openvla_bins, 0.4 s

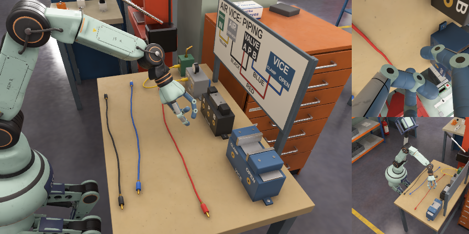R 40 8 928, 49 82 29, 70 -17 -70, 36, tips 0 28 102, 21 13 146, -22 13 147. Base. Camera 711, 1 -76 -64

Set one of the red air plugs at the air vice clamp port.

139 190 63 126 174 163 64 128 128 128 128 128 128 128 128 128 128 128 128
